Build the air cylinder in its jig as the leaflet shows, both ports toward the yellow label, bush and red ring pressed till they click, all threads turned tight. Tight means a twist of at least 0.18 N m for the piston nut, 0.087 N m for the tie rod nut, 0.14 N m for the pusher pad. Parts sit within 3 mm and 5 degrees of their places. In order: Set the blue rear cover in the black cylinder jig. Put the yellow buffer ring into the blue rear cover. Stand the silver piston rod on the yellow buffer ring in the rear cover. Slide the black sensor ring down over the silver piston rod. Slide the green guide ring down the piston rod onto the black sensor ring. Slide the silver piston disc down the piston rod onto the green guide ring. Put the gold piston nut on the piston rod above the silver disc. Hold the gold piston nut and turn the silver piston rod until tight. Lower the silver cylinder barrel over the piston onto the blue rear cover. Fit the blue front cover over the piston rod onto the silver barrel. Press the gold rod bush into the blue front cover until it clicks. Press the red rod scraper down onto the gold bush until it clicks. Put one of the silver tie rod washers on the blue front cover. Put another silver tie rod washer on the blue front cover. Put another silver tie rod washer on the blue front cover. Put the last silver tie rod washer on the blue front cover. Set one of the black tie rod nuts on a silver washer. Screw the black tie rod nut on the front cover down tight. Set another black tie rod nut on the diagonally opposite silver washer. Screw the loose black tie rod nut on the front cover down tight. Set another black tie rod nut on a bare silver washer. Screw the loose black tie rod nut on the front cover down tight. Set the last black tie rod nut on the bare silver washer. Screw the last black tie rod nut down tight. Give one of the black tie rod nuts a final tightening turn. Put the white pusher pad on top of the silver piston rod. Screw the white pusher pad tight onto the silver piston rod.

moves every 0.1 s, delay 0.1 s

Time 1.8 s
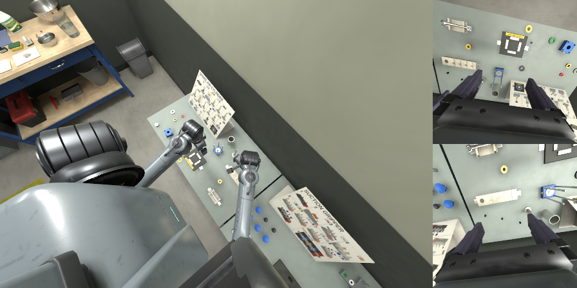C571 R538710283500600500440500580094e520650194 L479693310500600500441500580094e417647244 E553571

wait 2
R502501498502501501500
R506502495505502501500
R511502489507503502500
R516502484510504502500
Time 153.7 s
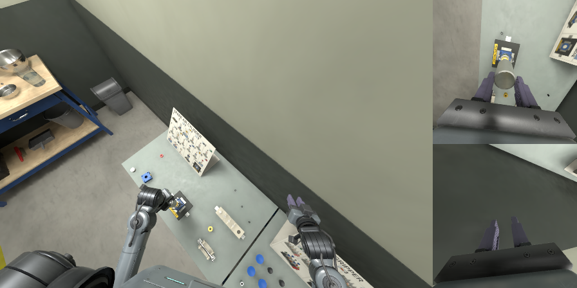C564 R587677266518571568403501525030e560643141 L440705263500600500570500571045e430643173 E515564

L500533500
L500522500
L500511500
hold
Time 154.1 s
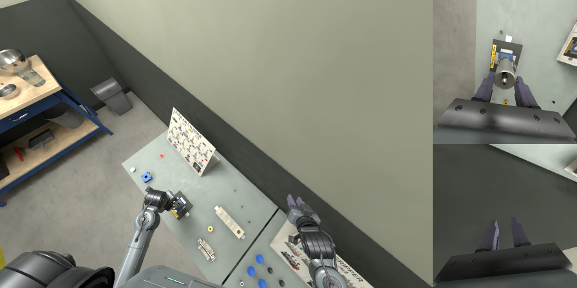C564 R587677266518571568403501525030e560643140 L440718263500600500570500571045e429645175 E515564

hold
hold
L500504500
L500508500
L500510501
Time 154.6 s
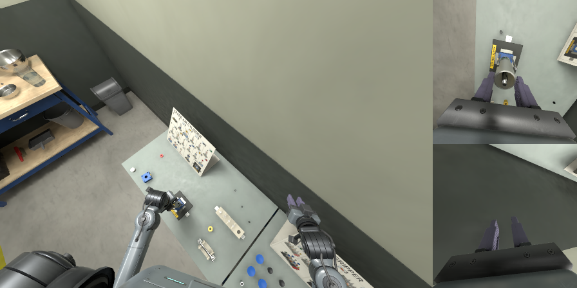C564 R587677266518571568403501525030e560643141 L440719263500600500570500571045e428645175 E515564

L500511500
L500511500
L500511500
L500514501
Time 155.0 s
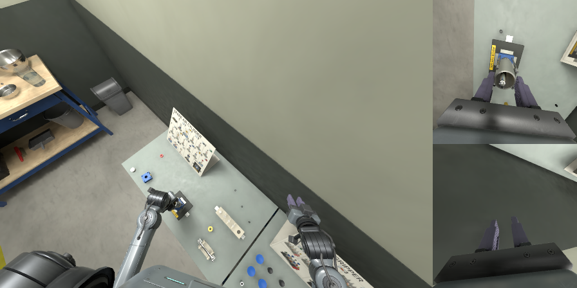C564 R587677266518571568403501525030e560643140 L440723263500600499570501571045e427645176 E515564

L500517499
L500513500
L500511501
L501511500
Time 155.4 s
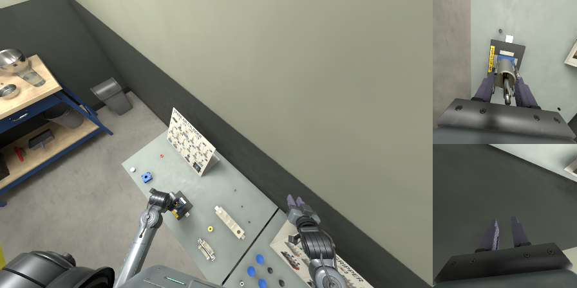C564 R587677266518571568403501525030e560643140 L440729263500600500570500571045e427646178 E515564

L501510499
L502511498
hold
L502505499500500500500
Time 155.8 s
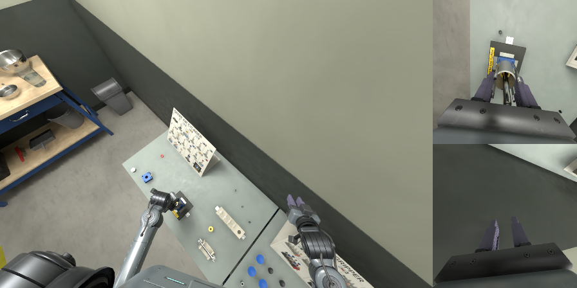C564 R587677266518571568403500525030e560643140 L440732263500600500570500571045e427647179 E515564

L500500500
hold
L500499500500500500510
L500499500500500500509
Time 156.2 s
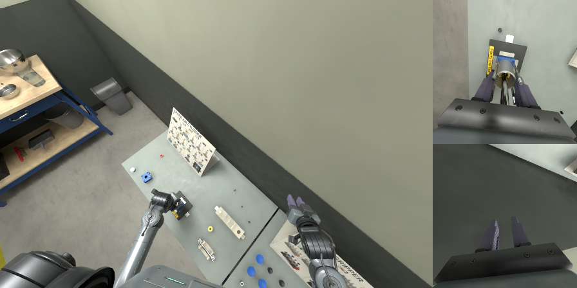C564 R588677266518571568403501525030e560643140 L441734263500600500570500571045e426647179 E515564

hold
hold
hold
hold
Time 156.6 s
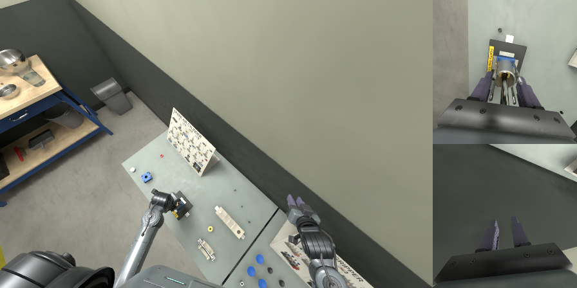C564 R587677266518571568403501525030e560643141 L441733263500600500570500571054e426647179 E515564

L500499500
L500491500
L500482500
L500474500
L500472500
